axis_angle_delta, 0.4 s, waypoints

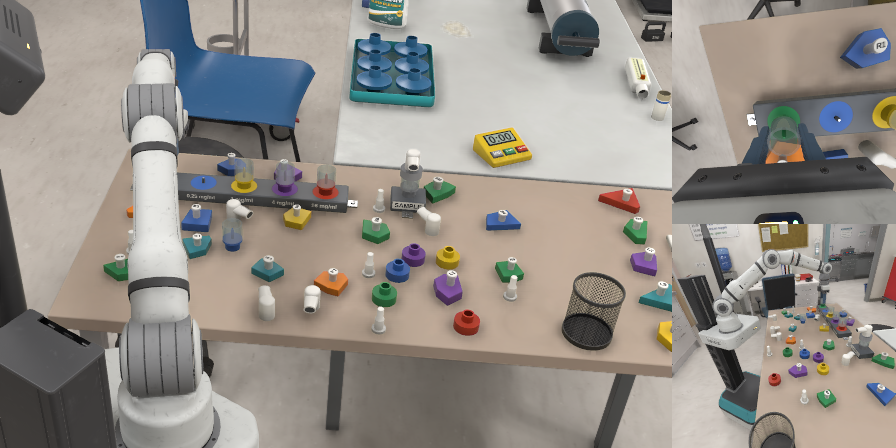R 581 465 75, 0 1 -100, 48 -88 -1, 40. Base. Camera -646 -695 1109, 70 41 -58, 54 -84 5

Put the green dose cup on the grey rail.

position: 0.0 0.0 -2.1; gripper: 2.6
base: 0.0 0.0 0.0
